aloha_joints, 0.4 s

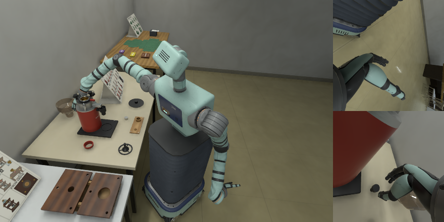R joints 30 104 -59 80 156 -27 -42, 435 -624 812, -1 0 -100, 100 3 -1, 36, tips 12 15 105, 18 64 105, 3 64 106. L joints -26 -2 23 84 29 -133 -25, -130 396 583, -89 44 7, 31 49 82, 81, tips 13 10 103, 18 -89 104, 3 -90 105. Torso joints 185. Base. Camera 634 542 1633, -53 -58 -62, -77 64 5
[-0.459, -0.030, 0.399, 1.473, 0.500, -2.313, -0.432, 1.00, 0.013, 0.010, 0.103, 0.018, -0.089, 0.104, 0.003, -0.090, 0.105, 0.527, 1.817, -1.035, 1.390, 2.723, -0.471, -0.735, 0.45, 0.012, 0.015, 0.105, 0.018, 0.064, 0.105, 0.003, 0.064, 0.106, 0.185, 0.000, 0.000, 0.000]

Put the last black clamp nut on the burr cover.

[-0.460, -0.029, 0.398, 1.472, 0.500, -2.312, -0.433, 1.00, 0.013, 0.010, 0.103, 0.018, -0.089, 0.104, 0.003, -0.090, 0.105, 0.502, 1.731, -1.020, 1.335, 2.723, -0.432, -0.807, 0.45, 0.012, 0.015, 0.105, 0.018, 0.063, 0.105, 0.003, 0.063, 0.106, 0.185, 0.000, 0.000, 0.000]
